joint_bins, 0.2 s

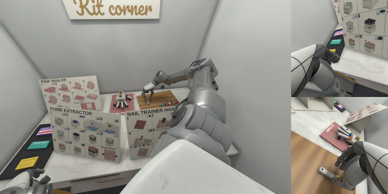R joints 24 91 -67 72 -20 44 80, 494 -619 61, 0 0 -100, 72 69 0, 28, tips 15 29 134, 26 73 135, 7 72 136, -11 43 71. L joints 13 9 -33 138 -9 -114 34, 469 134 133, 0 0 -100, -100 0 0, 104, tips 9 10 133, 25 -112 135, 6 -113 135, -11 -113 131. Torso joints 793. Base. Head -53 41. Camera 105 -70 660, 45 -60 -66, -80 -61 0

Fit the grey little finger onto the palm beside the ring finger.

125 123 128 126 129 127 123 69 128 128 128 128 128 128 128 128 128 128 128 128 128 128 128 128 128 128 128 255 128 128 128 128 128 128 128 128 128 128 128 128 128 128 128 128 128 128
